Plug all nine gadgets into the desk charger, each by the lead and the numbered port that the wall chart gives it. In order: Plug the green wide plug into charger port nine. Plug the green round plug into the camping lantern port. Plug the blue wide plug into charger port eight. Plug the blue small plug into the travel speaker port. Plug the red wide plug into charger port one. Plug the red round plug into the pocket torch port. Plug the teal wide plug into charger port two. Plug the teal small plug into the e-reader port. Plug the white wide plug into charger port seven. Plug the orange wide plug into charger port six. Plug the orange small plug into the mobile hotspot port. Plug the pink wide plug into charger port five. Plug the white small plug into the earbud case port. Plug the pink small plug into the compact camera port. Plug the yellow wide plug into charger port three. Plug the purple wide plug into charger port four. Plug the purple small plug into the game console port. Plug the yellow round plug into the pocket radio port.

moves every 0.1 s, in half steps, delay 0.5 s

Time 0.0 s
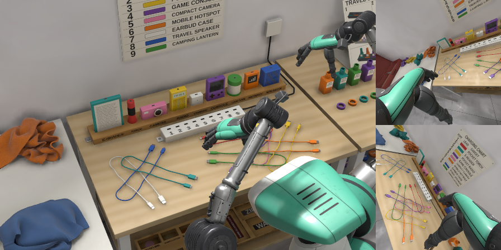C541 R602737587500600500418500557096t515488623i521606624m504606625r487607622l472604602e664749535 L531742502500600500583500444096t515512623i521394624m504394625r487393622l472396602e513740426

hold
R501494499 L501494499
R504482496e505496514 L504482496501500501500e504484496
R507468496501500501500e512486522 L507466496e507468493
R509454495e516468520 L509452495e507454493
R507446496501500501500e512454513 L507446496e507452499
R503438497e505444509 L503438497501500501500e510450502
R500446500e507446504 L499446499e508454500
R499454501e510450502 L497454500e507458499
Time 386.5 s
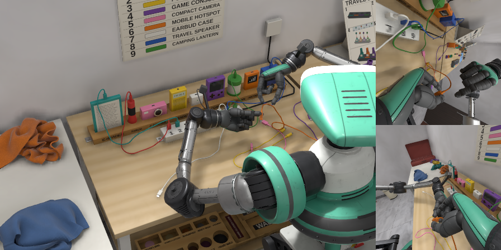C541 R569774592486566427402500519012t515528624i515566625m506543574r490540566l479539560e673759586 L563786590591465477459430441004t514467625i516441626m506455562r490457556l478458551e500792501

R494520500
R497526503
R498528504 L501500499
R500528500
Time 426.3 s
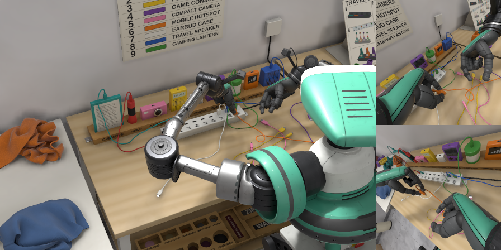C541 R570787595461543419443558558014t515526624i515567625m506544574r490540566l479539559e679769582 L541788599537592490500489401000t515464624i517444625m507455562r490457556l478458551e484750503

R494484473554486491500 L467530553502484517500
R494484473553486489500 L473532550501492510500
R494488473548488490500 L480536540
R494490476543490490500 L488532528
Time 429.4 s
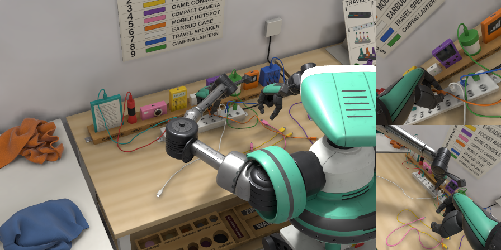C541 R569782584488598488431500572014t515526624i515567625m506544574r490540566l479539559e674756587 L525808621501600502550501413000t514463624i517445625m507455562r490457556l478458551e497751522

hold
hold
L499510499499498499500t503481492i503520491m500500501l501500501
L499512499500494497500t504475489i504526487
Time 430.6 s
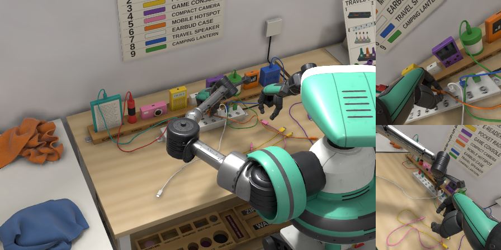C541 R569782583487598488431500572014t515526624i515567625m506544574r490540566l479539559e674756587 L525810621502600503554502416000t513462623i517445625m507455563r490457556l479458551e497751523

L500510497
L500502497t504482493i503519491m500500502r500501502l500500501
L499502499t503498499i500503498m500502504r500503504l501502503
L499500499t502508501i499491500m500501509r500502507l501502507
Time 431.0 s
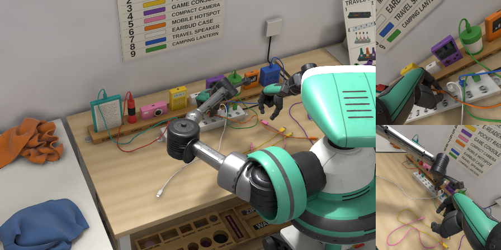C541 R569782583487599488431500572014t515526624i515567625m506544574r490540566l479539559e674756587 L525812621502600503554502416000t513462623i517445625m507455563r490457556l479458551e498752523

L499496496t502509501i499489500r500501504
L500488497t502509501i499489501m499500506r500500502
L500476500t500504500i499495500r500500502l500500502
L501466499t500501500i499498500m500500502
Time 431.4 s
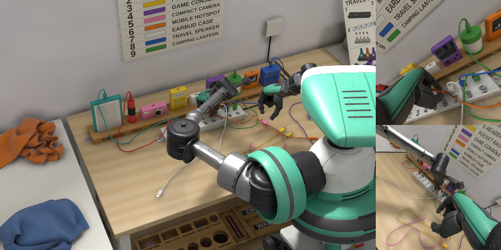C541 R569782584488598488431500572014t515526624i515567625m506544574r490540566l479539559e674756587 L525811621502600503554501416000t513462623i517445625m507455564r490457556l478458552e497752523

L506456489i500501500r500500502
L509448475i500501500r500500502e486472485
L509444456e478468477
L502444441499502501500
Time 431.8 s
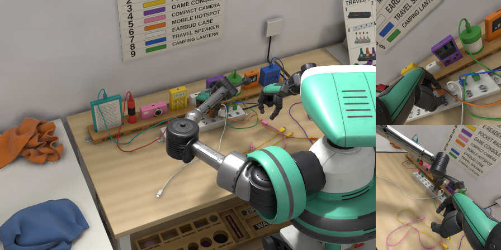C541 R569782584488598488431500572014t515526624i515567625m506544574r490540566l479539559e674756587 L525811621502600502554501416010t515471624i516435625m506457573r490459562l479460558e497752522

L487446427499506501500
L467444424499510501500
L446446422497512500500
L432448427496514501500
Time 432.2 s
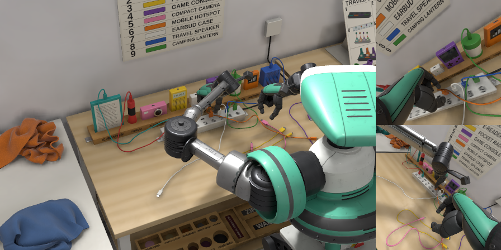C541 R569782584488598488430500572014t515526624i515567625m506544574r490540566l479539559e674756587 L526802619502600503554501416012t515472624i515434625m507457575r490459565l479461559e496748521

L429456435496514501500e466486414
L438462445496512501500e475488423
L455472460497510500500e484490441
L470482473e491498464
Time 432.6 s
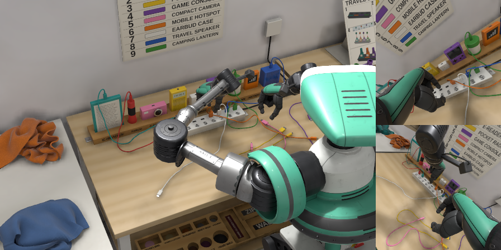C541 R569782584487598488430500572014t515526624i515567625m506544574r490540566l479539559e674756587 L523791605501600503551502414012t515472624i515434625m507457575r490459566l479461559e488743510

L485490487
hold
hold
hold
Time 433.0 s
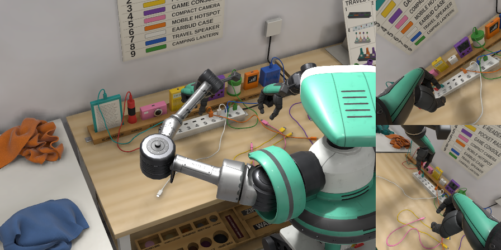C541 R568782584487598488430500572014t515526624i515567625m506544574r490540566l479539559e674756587 L510782592500600501543501410012t515472624i515434625m507457575r490459566l479461559e480741493

hold
B494496500
B484488500
B472478499
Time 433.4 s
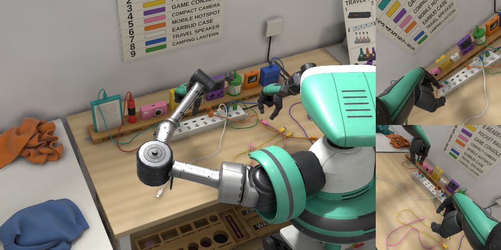C541 R569782584488598488431500572014t515526624i515567625m506544574r490540566l479539559e674756587 L506779588500600500541500409012t515472624i515434625m507457575r490459566l479461559e479740488

B465472499
B460469499
B461470499
B465473499
B474480499
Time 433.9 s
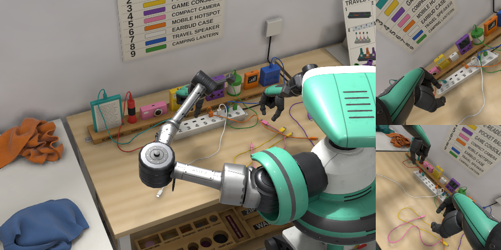C541 R572783582488599488430501572014t515526624i515567625m506544574r490540566l479539559e676756585 L509780587501600500541499409012t515472624i515434625m507457575r490459566l479461559e482740486

B485488500
hold
hold
hold
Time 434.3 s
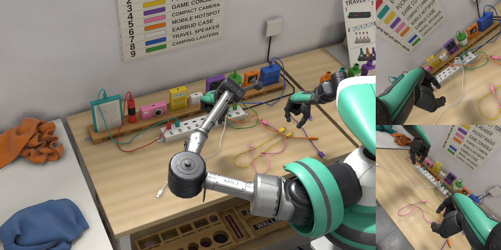C541 R591782572487598488431500572014t515526624i515567625m506544574r490540566l479539559e694756576 L529779577500600500541500409012t515472624i515434625m507457575r490459566l479461559e499740477

hold
hold
hold
hold
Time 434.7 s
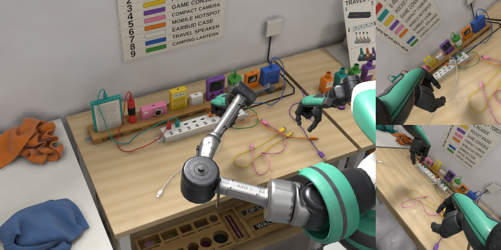C541 R597782569487598488431500572014t515526624i515567625m506544574r490540566l479539559e702756571 L535779574500600500541500409012t515472624i515434625m507457575r490459566l479461559e507740473

hold
hold
hold
hold
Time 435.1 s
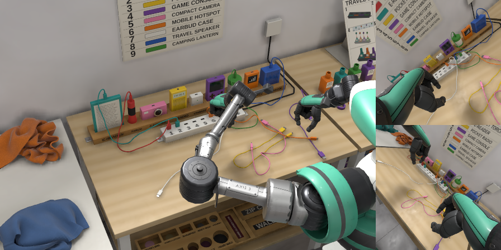C541 R597782569487598488431500572014t515526624i515567625m506544574r490540566l479539559e702756572 L535779574500600500541500409012t515472624i515434625m507457575r490459566l479461559e507740473

Rt500495501i500506501
Rt500483502i500519502
Rt500471501i500528501
Rt500469498i500530497
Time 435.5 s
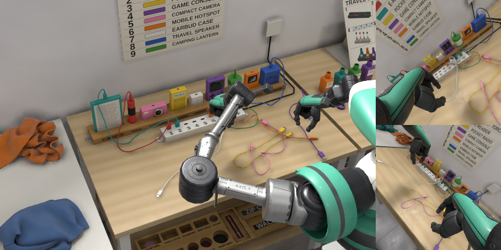C541 R597782569488598488431500572014t515526624i515567625m506544574r490540566l479539559e702756572 L534779574500600500541500409012t515472624i515434625m507457575r490459566l479461559e507740473

Rt500478496
hold
hold
Rt500499500
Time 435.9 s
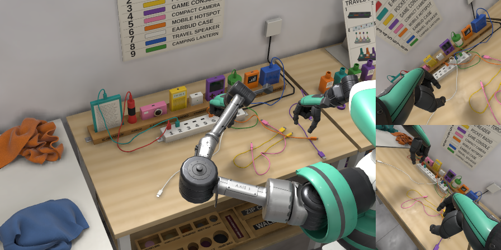C541 R597782569488598488431500572032t515515626i515581627m506544574r490540566l479539559e702756572 L534779574500600500541500409012t515472624i515434625m507457575r490459566l479461559e507740473

hold
Rt500509502i500497501
R504504504501504499500t500512502i500492502 L504498499499504496500
R510510510501510499500t500512501i500489502 L510494496499510490500
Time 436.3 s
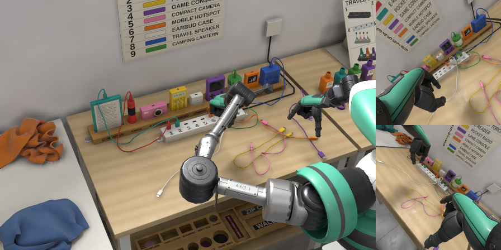C541 R597782569487598488431500572071t515488623i515605624m506544574r490540566l479539559e702756572 L534779574500600500541500409012t515472624i515434625m507457575r490459566l479461559e507740473

R516518520502520496500t500509498i500487498 L517490495499520482500
R522526529502528493500t500509492i500490494 L523488492498528474500
R528534539503536492500t500511486i500490488 L530486491498534466500
R532538544505540490500t501510485i501489485 L536484491497540462500
R537540545506544489500t501510489i501490488 L539482491497542459500
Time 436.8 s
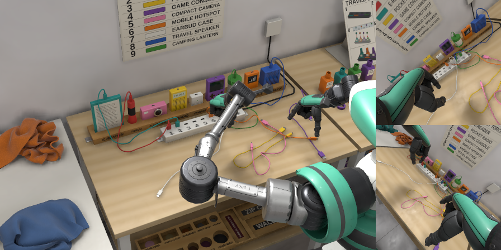C541 R597782569488599489431500573062t515495625i515601625m506544574r490540566l479539559e702756572 L535779574501600500540499408012t515472624i515434625m507457575r490459566l479461559e507740473

R535542547506544489500t502512494i502490494 L539480491497542459500
R534544545506542489500t501510498i501491499 L539482491497542459500
R534546545505540490500t500501499i500498499 L540484493499544457500
R534550545503534492500t499497500i500499500e499510499 L541484494497544456500
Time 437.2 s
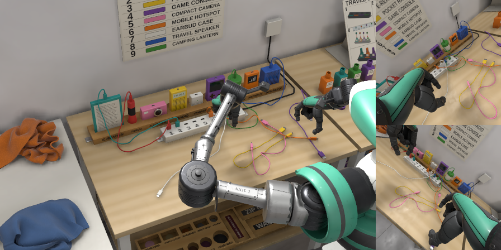C541 R601787575490599492446501584040t515510617i515585619m506544574r490540566l479539559e703757571 L540777572518598497522493403012t515472624i515434625m507457575r490459566l479461559e506742470

R535558544503530494500t500499500i500498500e507512496 L540484493497542459500
R531558539503522497500t500502500e510514493 L537486493497538462500
R527556532501514499500t500503500i500499500 L533488494497532467500
R519542523500508500500t500504499i500496499m500500499 L524490497498524477500
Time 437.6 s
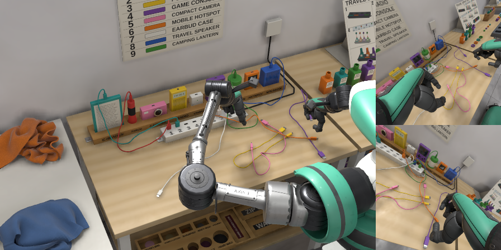C541 R608796585495600497473501596019t517523606i517571608m506544574r490540566l479539559e702759571 L549773570542590486490489401012t515472624i515434625m507457575r490459566l479461559e507745471

R514528515500506500500t500501500i500500501m499500500 L517494498499516484500
R507514507t500501500i500498500m500499500
Ri500502500m500500501
Ri500501500 L499498499500500500500
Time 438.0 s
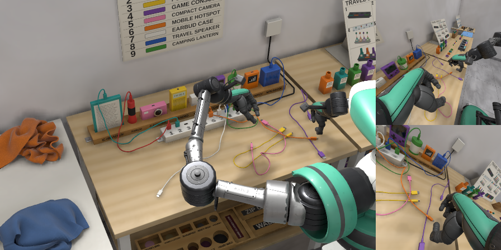C541 R615807594499600500494500600018t517523606i517568608m506544574r490540566l479539559e703762570 L557769568559575470459495409012t515472624i515434625m507457575r490459566l479461559e508750479

hold
hold
R501506499500502500500
R503514497500504500500
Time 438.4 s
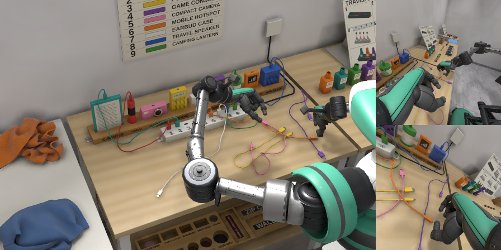C541 R618814597499600499499501600015t517525606i517567608m506543574r490540566l479539559e705764569 L561768567563567461448500415012t515472624i515434625m507457575r490459566l479461559e510753483

R504526496500508500500
R504534496500510500500
R504540496500510500500
R504540499500508500500
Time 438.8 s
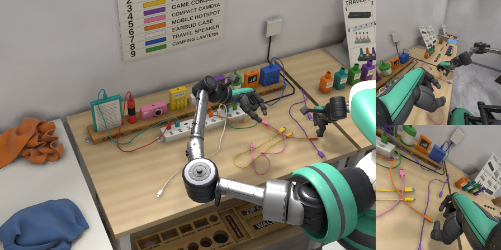C541 R618814597499600500499500600015t517526606i517568608m506544575r490540566l479539559e705764569 L561768567563567461448500415012t515472624i515434625m507457575r490459566l479461559e510753483

R501534499
R501526499500502500500
R500516500
R500510500
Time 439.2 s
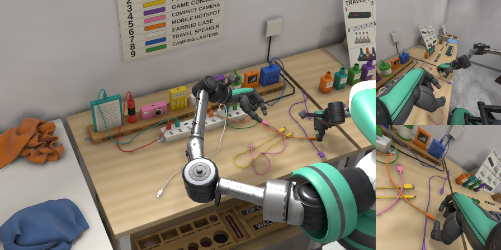C541 R619820597499600499505501600015t517526606i517568608m506544575r490540566l479539559e704766569 L561768567563567461448500415012t515472624i515434625m507457575r490459566l479461559e510752483

hold
hold
hold
Rt501504501i500496501
